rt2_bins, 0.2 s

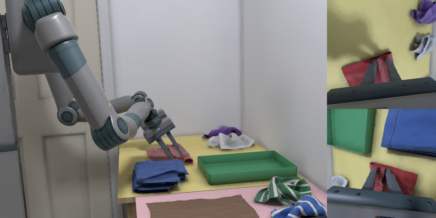R 557 -92 794, 49 -11 -86, -84 19 -50, 32. L 603 121 792, 49 -11 -87, 84 -20 50, 32. Base. Camera 7 -1509 1267, 33 93 -17, 94 -34 -5

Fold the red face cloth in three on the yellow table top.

0 120 130 135 128 128 129 176 120 130 135 129 127 129 175 128 128 128
